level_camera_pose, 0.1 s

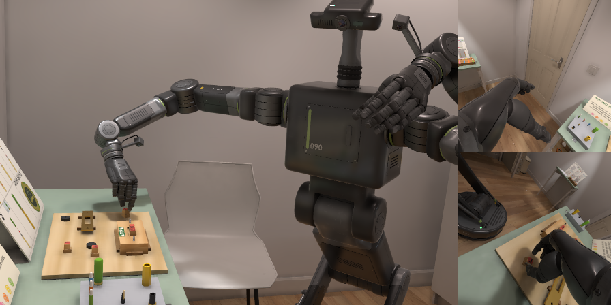R -273 489 1480, 0 100 0, 63 0 -78, 14, tips 15 26 124, 15 68 126, 7 43 74, -10 40 66, -21 39 60. L 243 108 908, -73 68 1, 10 10 99, 96, tips 15 12 123, 21 -106 124, 4 -106 125, -13 -107 122, -28 -104 102. Camera 1320, 1 21 98, 100 -7 0
R432622620500600500563500422014t500500500i500500500m500500500r500500500l500500500 L561527477427568501510510599096t500500500i500500500m500500500r500500500l500500500

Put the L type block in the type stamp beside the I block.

R432625620500600500563500422014m500499500l499500499
